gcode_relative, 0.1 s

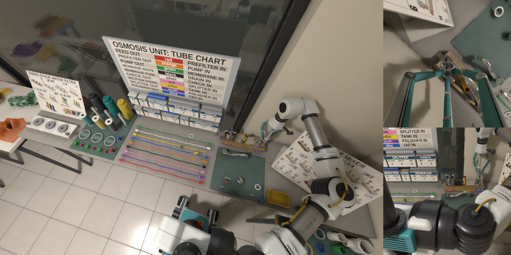R 663 -237 127, 0 0 -100, -38 92 0, 14, tips 0 -17 199, 15 9 199, -5 3 199. Base. Camera 102 16 971, 47 19 -86, 36 -93 -1

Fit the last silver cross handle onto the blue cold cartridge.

G91 G1 X0.4 Y0.3 Z-0.9 A0.0 B0.0 C0.8 S0.2
